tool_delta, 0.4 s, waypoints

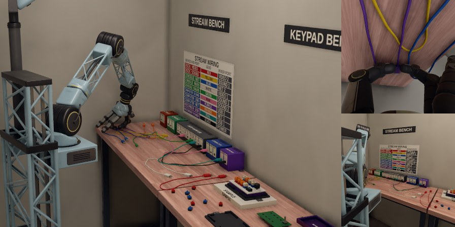R -313 809 3080, -29 94 18, -74 -10 -67, 9, tips 0 -18 158, 30 123 158, 0 14 161, -30 123 158. Base. Camera 818, 0 23 97, 100 -1 0

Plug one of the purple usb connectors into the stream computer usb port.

R487504461500500501491t500505497i500492506m500491496r500492506 B500500500
